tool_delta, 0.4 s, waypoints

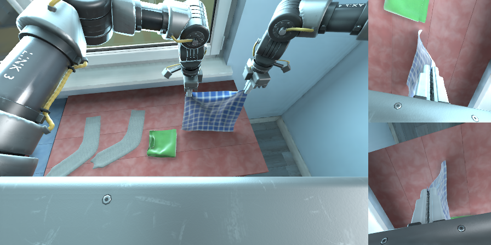R 270 498 430, 0 100 1, 9 1 -100, 3. L 22 498 414, 0 100 0, -7 0 100, 3. Base. Head 0 61. Camera 1550, 0 88 48, 100 0 0

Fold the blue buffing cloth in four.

R498496444500500510497 L518522444500500507498 B500500500 E500500
